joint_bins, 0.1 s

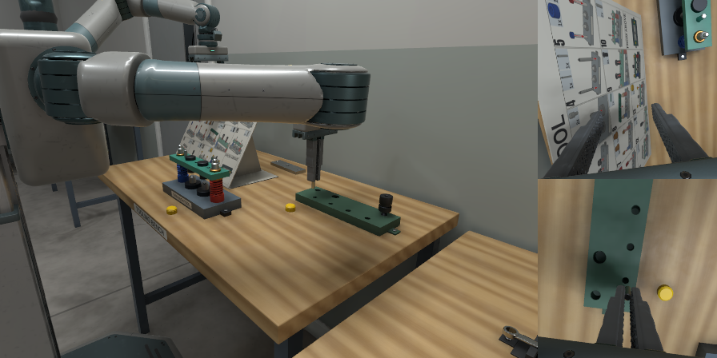R joints 88 43 -88 100 -92 91 -36, 622 -245 88, 0 0 -100, -100 -5 0, 9. L joints 135 37 -124 109 122 -77 -29, 544 211 279, 0 0 -100, -100 -6 0, 70. Torso joints 662. Base. Camera -17 -908 399, 55 76 -33, 81 -59 0

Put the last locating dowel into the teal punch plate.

130 127 129 139 131 130 140 0 128 128 128 128 128 128 128 139 128 128 128 128
